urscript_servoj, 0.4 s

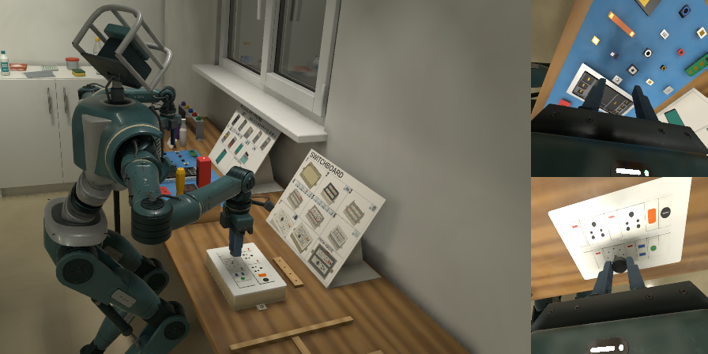R joints 109 102 -110 134 -94 92 33, 270 -391 104, 0 0 -100, -1 -100 0, 25. L joints 114 102 -111 120 -93 95 -47, 299 457 117, 0 0 -100, 91 41 0, 48. Torso joints 271. Base. Camera -203 -1465 814, 42 82 -38, 90 -42 9
servoj([1.8980, 1.7833, -1.9163, 2.3444, -1.6366, 1.6053, 0.5802]) # right
rq_move(198) # right
servoj([1.9974, 1.7821, -1.9392, 2.1002, -1.6170, 1.6578, -0.8141]) # left
rq_move(144) # left
set_torso([0.271])
set_base([0.000, 0.000, 0.0000])

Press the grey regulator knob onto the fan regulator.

servoj([1.8586, 1.7630, -1.9574, 2.3498, -1.6750, 1.5380, 0.6022]) # right
rq_move(223) # right
set_base([0.000, 0.000, -0.0001])
